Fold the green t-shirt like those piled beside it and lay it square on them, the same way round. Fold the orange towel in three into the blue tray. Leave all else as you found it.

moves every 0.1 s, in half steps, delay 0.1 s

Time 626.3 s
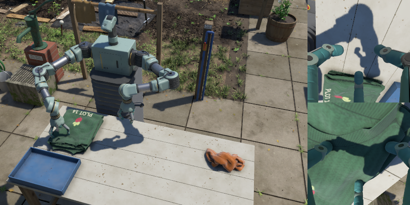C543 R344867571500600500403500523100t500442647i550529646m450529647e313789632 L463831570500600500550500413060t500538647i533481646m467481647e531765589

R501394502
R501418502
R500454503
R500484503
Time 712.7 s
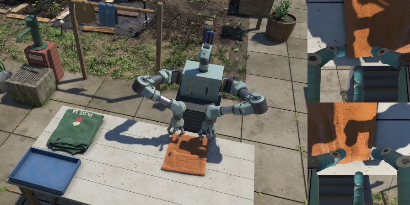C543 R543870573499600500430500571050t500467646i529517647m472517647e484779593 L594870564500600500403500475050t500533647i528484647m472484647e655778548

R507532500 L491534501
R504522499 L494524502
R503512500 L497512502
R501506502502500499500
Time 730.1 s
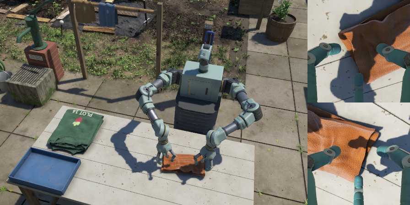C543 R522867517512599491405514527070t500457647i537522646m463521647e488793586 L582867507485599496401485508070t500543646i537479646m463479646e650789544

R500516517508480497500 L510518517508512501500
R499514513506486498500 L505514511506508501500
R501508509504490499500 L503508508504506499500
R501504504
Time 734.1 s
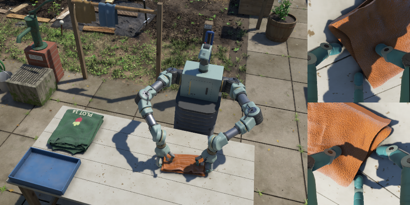C543 R521876519515599497402515515067t500459647i536521647m463521647e488799585 L584876510485599502402485515065t500540647i536480647m464479646e651795542

R510506500t500506500i495497500m504497500 L492504503500500497500t500495500i496502500m504503500
R510504500m504497500 L492504503500500500500t500495500i496502500m504503500
R510504503500500497500t500506500i496497500m504497500 L492502503t500494499i496503500m504502500
R508504504t500506500i496497500m504498500 L492502503501500504500t500494500m504502500
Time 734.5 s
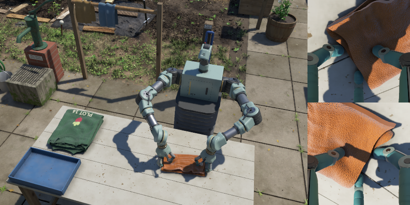C543 R523876519514599498402515514057t500464647i531519647m468518646e489799584 L583876510485599502402485515056t500535647i531481646m469482646e650795542

R508504504501500494500t500506500i496497500m504498500 L492502503t500495500i496503500m504502500
R508504501501500494500t500506499i496497500m504498500 L492502503501500504500t500495500i496502500m503503500
R508504501501500494500t500506499i496497500m504498500 L493502505501500504500t500495500i496502501m503503501
R508504501501500494500t500506499i496497500m504498500 L493504505502500506500t500495500i497502500m503502500
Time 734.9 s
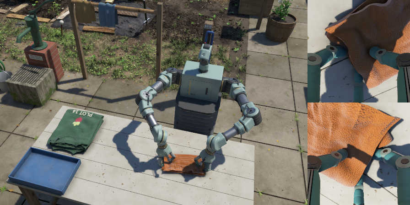C543 R524876519517598498403517514046t500470647i527516646m473516646e489799584 L582876510483599502403483515046t500529647i527484646m473484646e650795542

R507504503500500493500t500505500m504497500 L493504505502500506500t500495500i496503500m504502500
R507504503500500493500t500505500i497497500 L492504503502500506500t500494500i496503500m504503500
R507504503500500493500t500505500i497497500m503497500 L492502503500500507500t500494499m504502500
R510504503499500496500t500505500m503497501 L492502503502500506500t500494499i497503500m504502500
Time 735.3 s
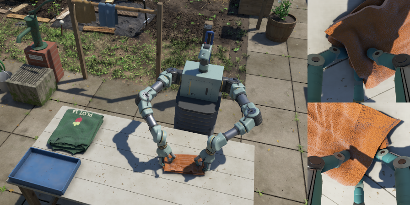C543 R526877519521598497403521514036t500475647i522514646m477514646e488801584 L580876511479598503403479515035t500523647i522486646m477487646e651797542

R510502503t500506500i497498501m503497501 L492502503t500494500i496503500m504503500
R511502502t500506499i497497500m504497500 L492502503m504503500
R511504502t500506499i496497500m504497500 L492502503t500495500i497503500m504503500
R508504501t500506500i496497500m505496500 L493502505t500494499i496503500m504503500
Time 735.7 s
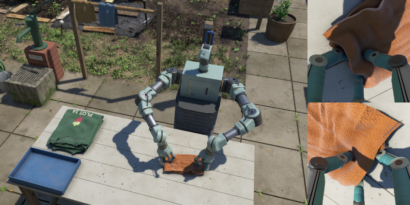C543 R527876519522597497404523514028t500481647i519512647m480512647e488801584 L579876511477597504404477515025t500518647i519488647m481489647e651797542

Rt500505500i496497500 Lt500494500i496503500m504503500
Rt500506500i496497500m505496500 Lt500499500i496504500m505503500
Rt500501499i495496499m506496499 L500504503i495504499m505504499
Ri494496499m507495499 Li495504499m506504499
Ri494496499m503498498 Li494504499m506504499
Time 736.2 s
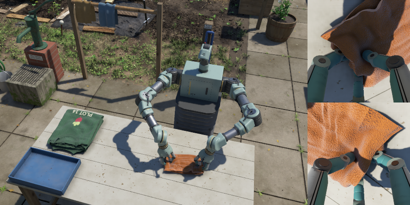C543 R527876519522597497404523514023t500483648i516510647m482511648e488801584 L578876511477597504404477514020t500517647i516490647m484490648e651797542

Ri494496499 Li494504499m502501499
Ri494496499 Lt500495498i494504497m507504497
Rt500501500i493496499 Lt500481491i478513486m523513486
Rt500510495i486492491m515492492 Lt500470482i466520472m535520471
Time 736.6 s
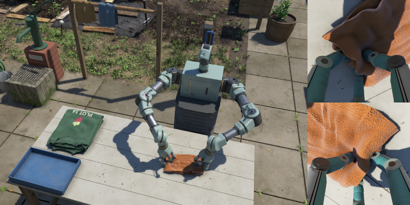C543 R527876518522597497404523514020t500482647i514508648m482510647e488801584 L578876511477597504404477514019t500518647i515491648m485491648e651797542

Rt500523487i472484478m530483480 Lt500467477i463522465m538522464
Rt500533478i463479463m539478466
Rm535481469 Lt500469479i465521467
Rt500527481i467480467m533482471 Lm537521466
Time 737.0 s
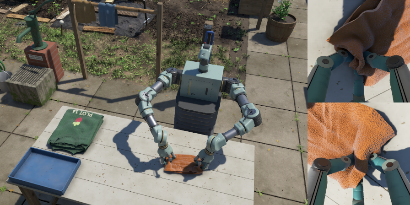C543 R528876519523597497404523514007t500488644i508505645m488505644e488801584 L578876511477597504404477515011t500514645i511493645m488493646e650798542

Rt500527482i467480468
hold
R500502503 L501500502499500498500
R500500503 L501498502
R500494503500502503500 L501492502498502497500
R501488504499502506500 L501486502498502494500
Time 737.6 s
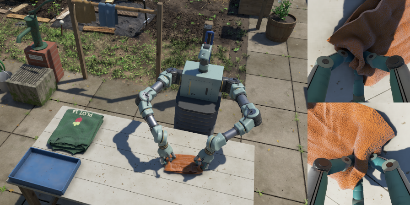C543 R528876519523597497404523514006t500488644i508505644m489505643e488801584 L578876511477597503404477514011t500513645i511493645m488493646e650797542

R501480504499502508500 L501478502497502492500
R501472504499502508500 L501474502496502491500t500470479
R501468504499502508500 L501468502496502491500
R502466506499502508500 L501466502496502491500
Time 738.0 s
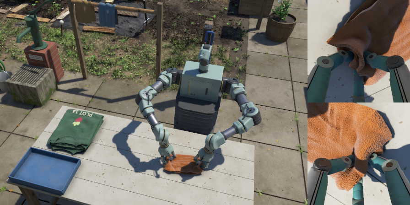C543 R528873519519598496403519515005t500488644i507505644m489504643e489798584 L578873511481598502403481516011t500513645i511493645m488493646e649795542

R502466506500502510500 L500466500496502491500
R501466504498502511500 L500466500496502491500
R500470503499504508500 L500468500497502492500
R501472504499502508500m532483472 L500472500497502492500
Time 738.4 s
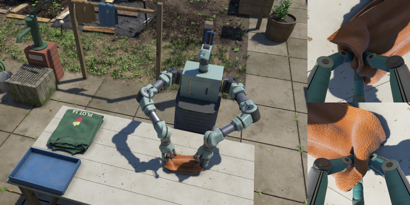C543 R528868519513599495402514516005t500488644i507505644m489504643e490794584 L578868510486599500402486517010t500513645i511493645m488493646e646790543

R501478504499502506500 L500478503
R501482504 L500484503
hold
L501494502499500498500
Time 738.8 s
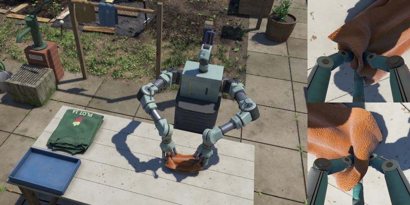C543 R528865519510599495402511517005t500489644i508505644m490504643e491790584 L578865510489599499402489518010t500513645i511493645m488493646e645787544

hold
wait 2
R500496503
R500492503500500503500 L501494502499502498500
R500488500500502503500 L501488502
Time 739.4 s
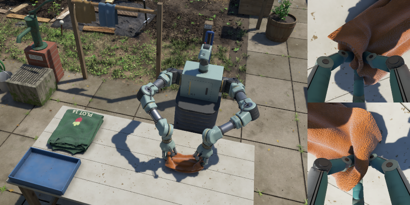C543 R528865519510599495402511517005t500489644i507505644m490504643e491790585 L578865510489599498402490518010t500513645i511493645m488493646e644787544

R500480500497502502500 L502480499497502500500
R498472497497504502500 L500472497497502500500
R498462494495504503500 L500464493494504499500
R497456490493504505500 L496456488493504497500
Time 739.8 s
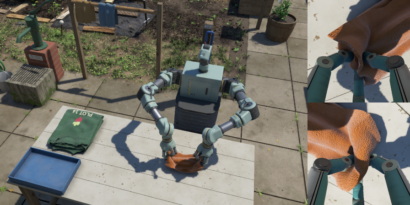C543 R528862519509599494402510518005t500489644i508505644m490504643e492788585 L578862509490599497402490519010t500513645i511493645m488493646e644785545

R497452485495504506500 L494452482493504497500
R494448482493504505500 L493448476492504499500
R494446477495506506500t500526482 L491448470492504499500
R493448473492506506500 L490446465490506497500
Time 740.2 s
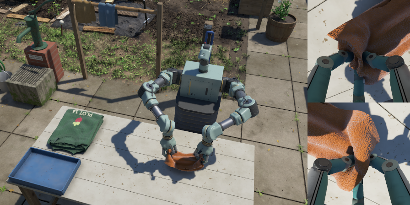C543 R527854516506599490402508521005t500489644i508505644m490504643e494783585 L577854506490599493403492522010t500513645i511493645m488493646e642781546

R494448467492506506500 L488448459490506497500
R492452464492504506500 L489452456490506497500
R491454463493504507500 L486456453492504499500
R491458463495504506500 L486460453492504499500
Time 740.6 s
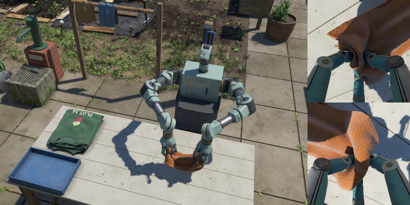C543 R526847511503599487403506523005t500489644i508505645m490505643e497781584 L575847500491599489403494525010t500513645i511493645m488493646e637779547

R493464466495504506500 L488466455493504497500
R494470470495504503500 L489470461493504497500
R495478479495504503500 L491478470
R494484485 L493484480
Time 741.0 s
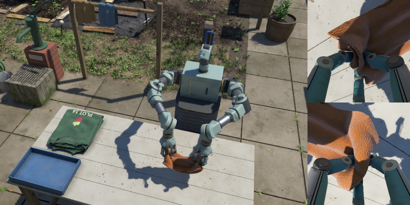C543 R524841504499599483403503525005t500489644i508505645m490505643e504780582 L572841491492599485404496527010t500513645i511493645m488493646e629779548

R498490494
L500494497
L501496502
hold
